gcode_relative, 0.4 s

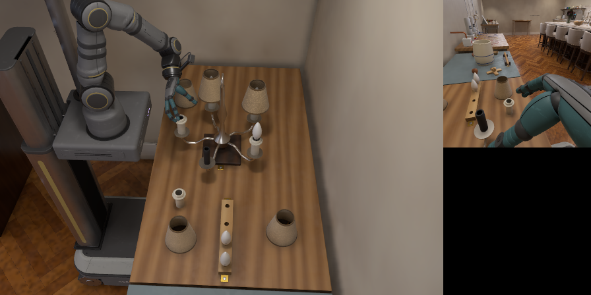R 331 7 269, 58 -37 -72, -54 -84 0, 81, tips 13 -11 103, 18 86 105, 3 90 105. Base. Camera 481 -927 1165, -2 65 -76, 100 4 1

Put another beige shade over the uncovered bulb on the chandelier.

G91 G1 X56.9 Y-74.9 Z1.4 A-0.2 B-0.2 C3.7 S80.6
